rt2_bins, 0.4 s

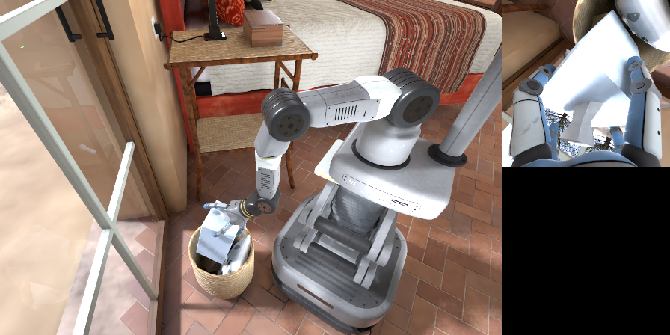R 279 -358 430, 18 -64 -75, 96 28 0, 108, tips 0 -62 124, 76 0 121, 0 60 124, -76 0 121. Camera 660 28 1171, -60 -42 -68, -57 82 0

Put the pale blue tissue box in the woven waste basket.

0 129 126 120 128 128 128 65 128 128 128 128 128 128 128 128 128 128 128 128
